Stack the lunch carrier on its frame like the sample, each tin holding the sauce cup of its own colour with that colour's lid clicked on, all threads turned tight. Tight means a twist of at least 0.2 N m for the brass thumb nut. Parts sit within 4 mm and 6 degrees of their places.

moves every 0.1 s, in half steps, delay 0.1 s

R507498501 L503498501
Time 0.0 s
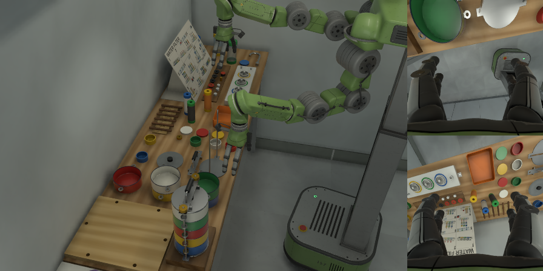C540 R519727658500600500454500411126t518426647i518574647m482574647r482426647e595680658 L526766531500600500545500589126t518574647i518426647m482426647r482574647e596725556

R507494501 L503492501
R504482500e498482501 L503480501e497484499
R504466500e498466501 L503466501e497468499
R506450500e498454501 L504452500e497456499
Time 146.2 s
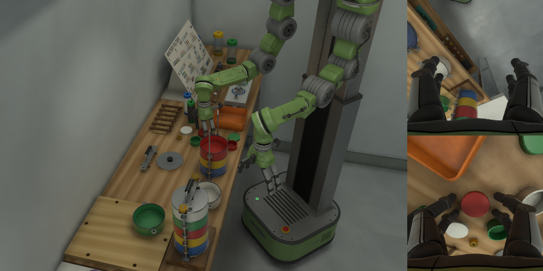C540 R496806623500600500538500408064t518460647i518540647m482541647r482460647e562735661 L543762501500600500564500423126t519574646i518426647m482426646r482574647e597707555

Rt500505500i500495500m500495500r500505500
Rt500505500i500495500r500505500
Rt500505500i500495500m500495500r500505500
Rt500505500i500495500m500495500r500505500
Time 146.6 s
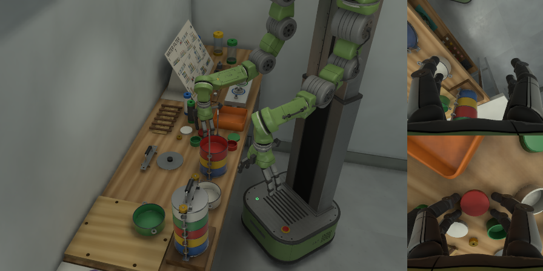C540 R496806623500600500538500408054t518466647i518537647m482538647r482464647e562735661 L543762501500600500564500423126t519574646i518426647m482426646r482574647e597707555

R502504504500500500500t500505500i500495500m500495500r500505500
Rt500506500i500495500m500495500r500505500
Rt500506500i500495500m500495500r500505500
R503504503t500503500i500495500m500495500r500505500
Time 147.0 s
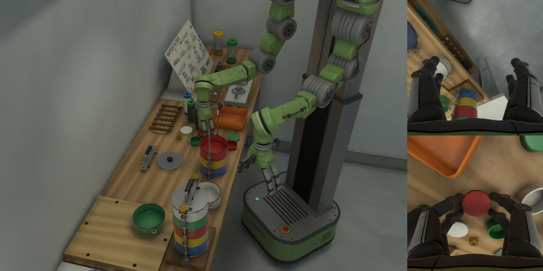C540 R495806624500600500538500408045t518472647i518534647m482534647r482469647e563735661 L543762501500600500564500423126t519574646i518426647m482426646r482574647e597707555

Rt500500499i500499500m500499500r500505500
Rr500506500
hold
Rt500502499i500497499m500497499r500503499
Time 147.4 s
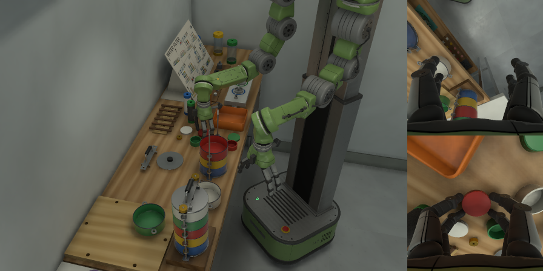C540 R495806624500600500538500407046t518472646i518534647m482534647r482472647e563735662 L543762501500600500564500423126t519574646i518426647m482426646r482574647e597707555

Rt500506499i500490498m500490498r500507498
Rt500506499i500489498m500489498r500508498
R505498502t500506499
R508480499i500491499m500491499r500508498
R514456492i500492499
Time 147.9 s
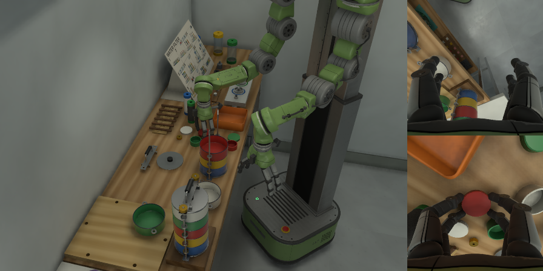C540 R496806624500600500538500408043t519472646i518532646m482531646r482473646e563735662 L542762501500600500564500423126t519574646i518426647m482426646r482574647e597707555

R537448469
R563454448
R579462435
R582472431
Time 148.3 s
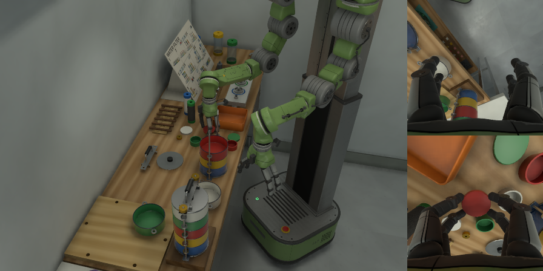C540 R505795615499600500538500408043t519473646i518532647m482532647r482473646e568734662 L542762501500600500564500423126t519574646i518426647m482426646r482574647e597707555

R580478432
R577482436
R562486451
R543490467499498498500
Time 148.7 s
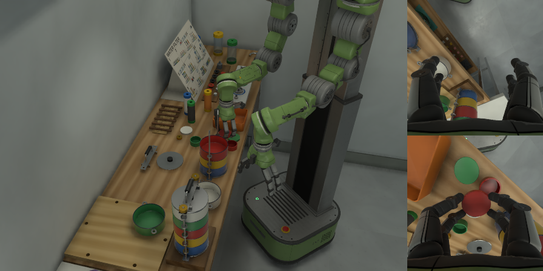C540 R522791601499600501538501408043t519473646i518532647m482532647r482473646e570734661 L543762501500600500564500423126t519574646i518426647m482426646r482574647e597707555

R521494483
hold
hold
hold
